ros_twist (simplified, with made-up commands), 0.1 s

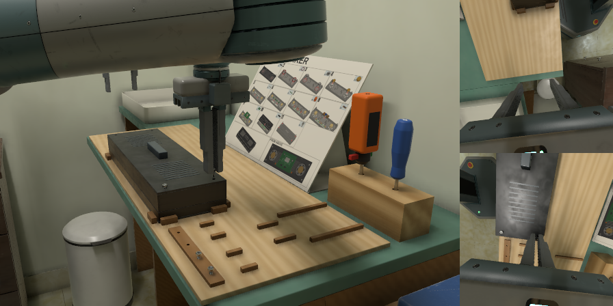R 500 -233 896, 0 0 -100, 99 -14 0, 8. L 574 411 952, 0 0 -100, -99 14 0, 70. Base. Camera 97 -878 1167, 54 78 -31, 82 -57 -1

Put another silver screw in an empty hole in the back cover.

right_twist: {linear: {x: 0.001, y: -0.001, z: -0.023}, angular: {x: 0.00, y: 0.00, z: 0.00}}
right_gripper: {position: 0.000}
left_twist: {linear: {x: 0.000, y: 0.000, z: 0.000}, angular: {x: 0.00, y: 0.00, z: 0.00}}
left_gripper: {position: 0.070}
cmd_vel: {linear: {x: 0.000, y: 0.000}, angular: {z: 0.00}}
